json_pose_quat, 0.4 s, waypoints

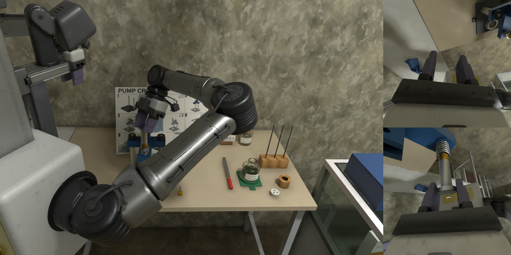R 410 -70 279, -48 12 -87, -26 -97 1, 35. L 384 200 399, 0 0 -100, 0 -100 0, 42. Base. Camera -232 -535 763, 78 35 -52, 44 -90 6
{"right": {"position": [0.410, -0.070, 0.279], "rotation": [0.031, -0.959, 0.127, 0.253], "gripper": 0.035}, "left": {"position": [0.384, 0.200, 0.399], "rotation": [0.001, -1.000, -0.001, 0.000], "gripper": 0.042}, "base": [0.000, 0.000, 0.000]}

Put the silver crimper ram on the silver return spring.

{"right": {"position": [0.410, -0.070, 0.254], "rotation": [0.030, -0.957, 0.126, 0.258], "gripper": 0.000}, "left": {"rotation": [-0.003, -1.000, 0.000, 0.002]}}
